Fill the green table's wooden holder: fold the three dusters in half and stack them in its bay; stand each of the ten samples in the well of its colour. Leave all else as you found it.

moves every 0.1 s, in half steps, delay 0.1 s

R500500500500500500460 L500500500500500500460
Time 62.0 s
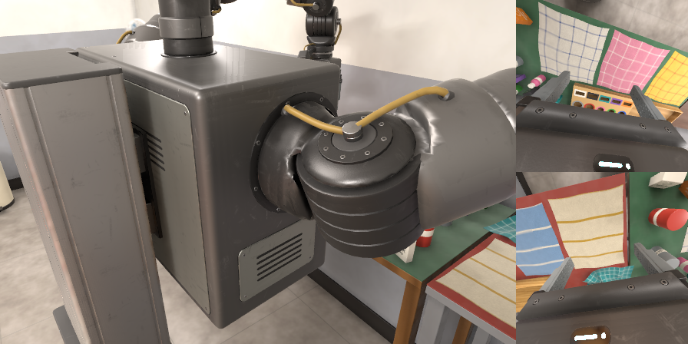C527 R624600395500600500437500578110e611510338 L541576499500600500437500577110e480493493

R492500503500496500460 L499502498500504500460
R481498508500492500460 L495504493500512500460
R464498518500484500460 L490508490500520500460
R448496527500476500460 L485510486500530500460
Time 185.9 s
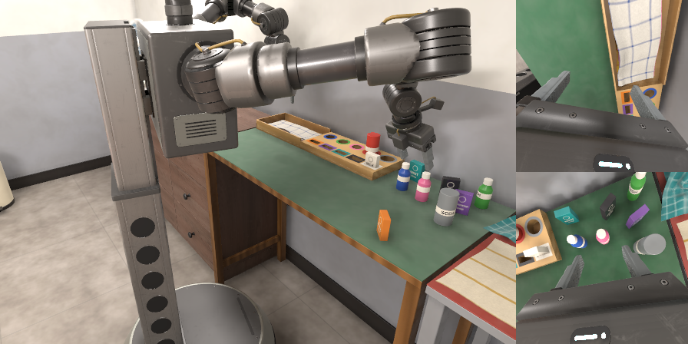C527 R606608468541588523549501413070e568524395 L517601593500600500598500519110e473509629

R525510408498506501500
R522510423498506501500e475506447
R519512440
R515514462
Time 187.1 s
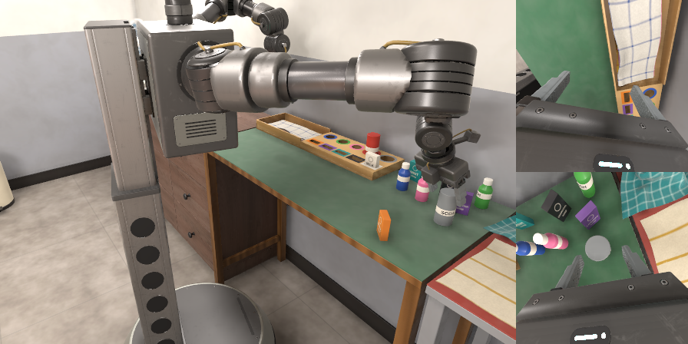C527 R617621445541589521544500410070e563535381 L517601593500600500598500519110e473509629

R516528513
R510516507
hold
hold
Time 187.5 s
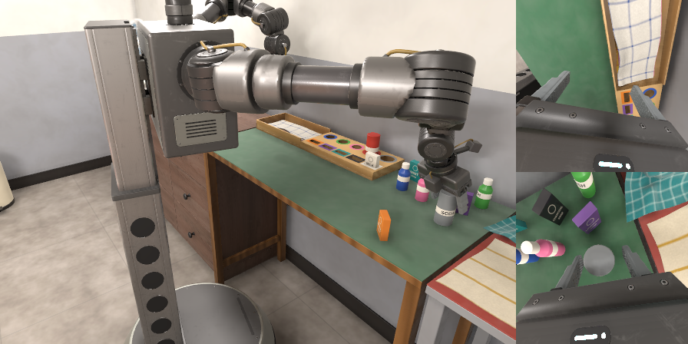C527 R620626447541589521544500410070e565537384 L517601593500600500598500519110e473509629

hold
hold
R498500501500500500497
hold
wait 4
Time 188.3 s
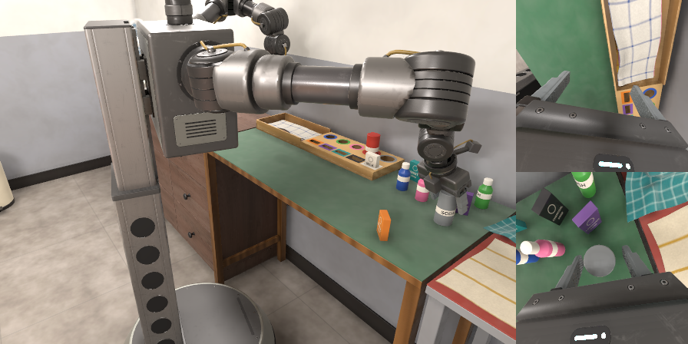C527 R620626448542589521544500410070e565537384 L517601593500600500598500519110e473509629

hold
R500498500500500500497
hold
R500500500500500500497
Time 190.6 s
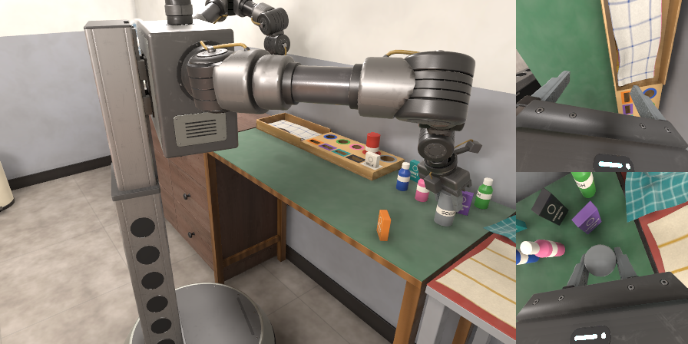C527 R620626447541589521544500410044e565537384 L517601593500600500598500519110e473509629

hold
hold
hold
R498498501
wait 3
R500490500
R500480500
R500464500
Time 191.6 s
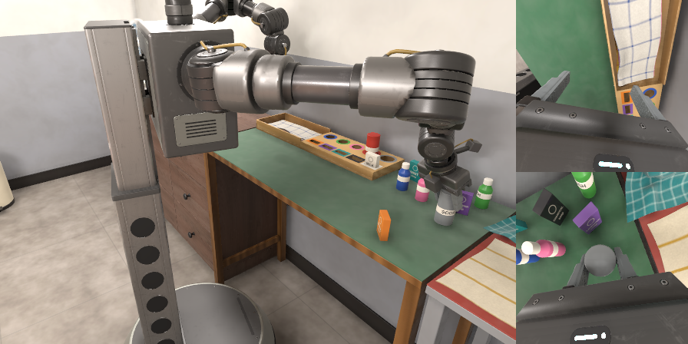C527 R620625448541589521544500410044e565537384 L517601593500600500598500519110e473509629

R497454500
R498444501e494464495
R497440502
R498428514500498500500
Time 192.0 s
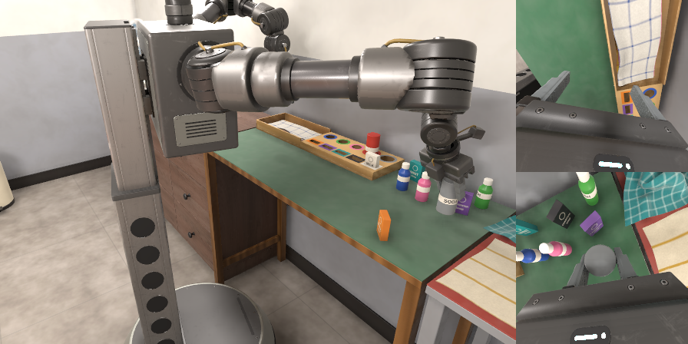C527 R620616448541589521544501410044e564532383 L517601593500600500598500519110e473509629

R495422528500496500500
R494430543500494500500
R492446555499494498500
R490468566500494500500
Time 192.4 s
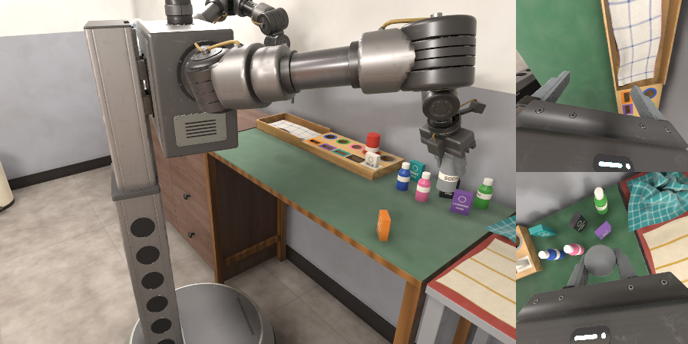C527 R619603453541589522546501411044e564525385 L517601593500600500598500519110e473509629

R488484577500494500500e520482559
R488496590500494500500e523486574
R486498601500494500500e524488586
R483496610500494500500e523492594
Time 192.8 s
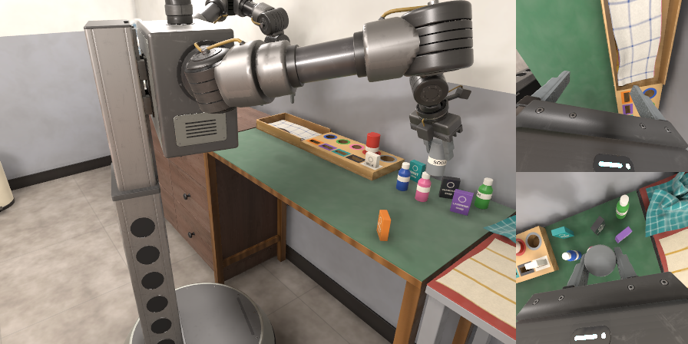C527 R617600469540589523550500413044e568521396 L517601593500600500598500519110e473509629

R484496615500494500500e519494599
R483496618500494500500e514496603
R483496618502494499500e509498606
R484498615502494499500e504500603
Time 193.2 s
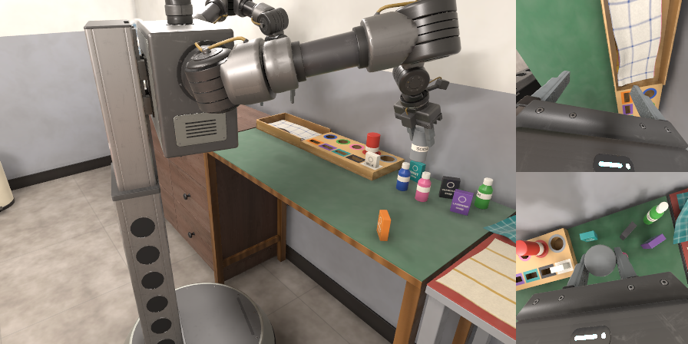C527 R614599494539589525554500416044e572520420 L517601593500600500598500519110e473509629

R485500606500494500500e499502599
R488502600500494500500e496506594
R487504595e492510589
R487514593502496499500e489514589
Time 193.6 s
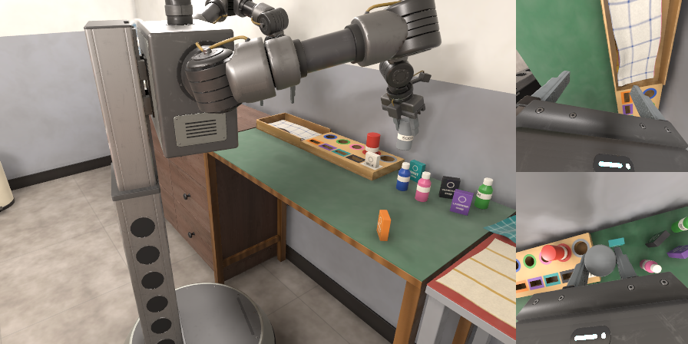C527 R611600512538589526556500417044e572520434 L517601593500600500598500519110e473509629

R488522587502496499500
R491528573500496500500
R492530555500496500500
R493534532
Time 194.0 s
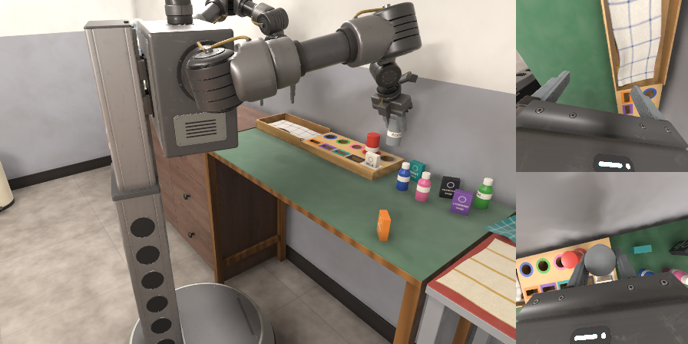C527 R610604528537589527558500419044e570524451 L517601593500600500598500519110e473509629

R497536517
R499538508
R499540506
R498536504
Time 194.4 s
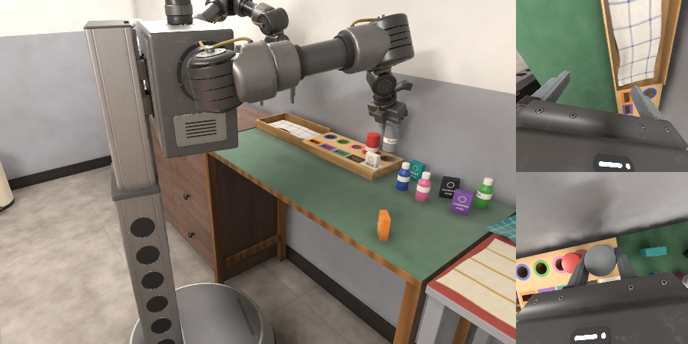C527 R609612531537589528559500419044e569529456 L517601593500600500598500519110e473509629

R497528502
R498514501
hold
hold
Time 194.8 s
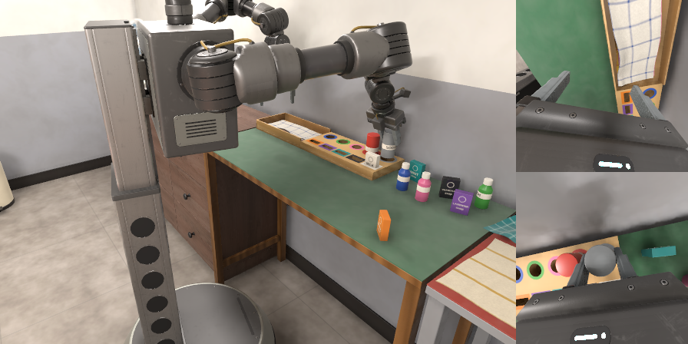C527 R609617532537589528559500419044e569533457 L517601593500600500598500519110e473509629

hold
R500500500
R503502500
R503506500500502500500
R502508499
R499510498
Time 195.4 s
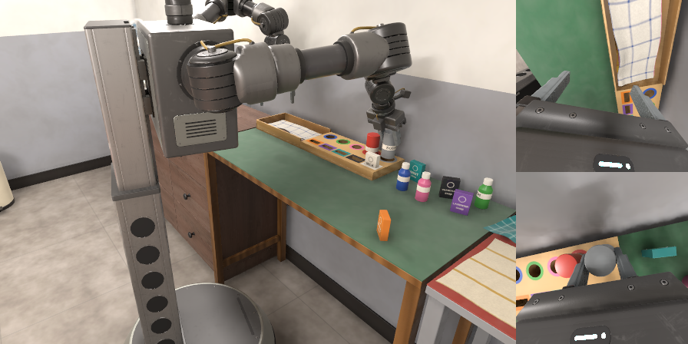C527 R609617532537589528559500419044e569534457 L517601593500600500598500519110e473509629

R499510498
R500510500
R502510499
R500512500
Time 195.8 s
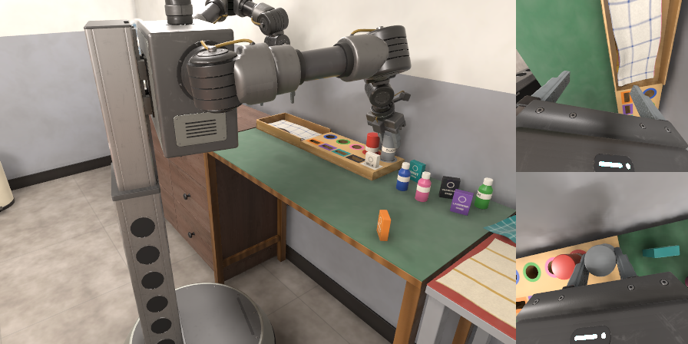C527 R609619532537589527558500419044e569535457 L517601593500600500598500519110e473509629

R499512498
R500512500
R500510500
R500510500
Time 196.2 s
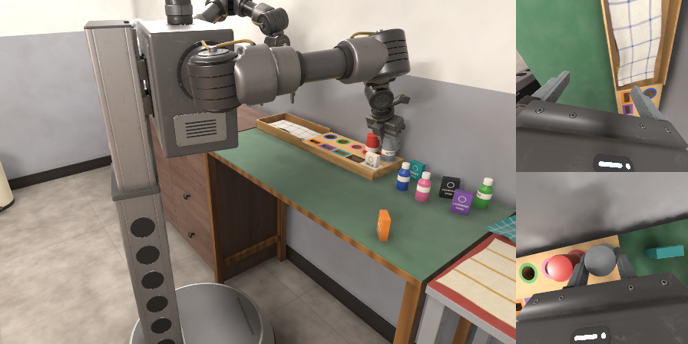C527 R609622532537589527558500419044e569537458 L517601593500600500598500519110e473509629

R499512498
R499512498
R500512500
R500510500
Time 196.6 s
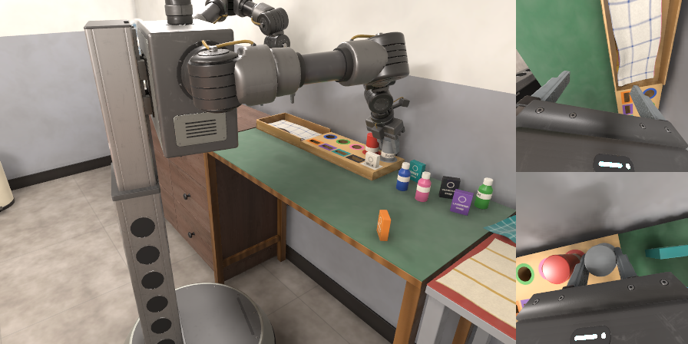C527 R609624532537589527558500419044e569538458 L517601593500600500598500519110e473509629

R500498500
hold
hold
R499500498
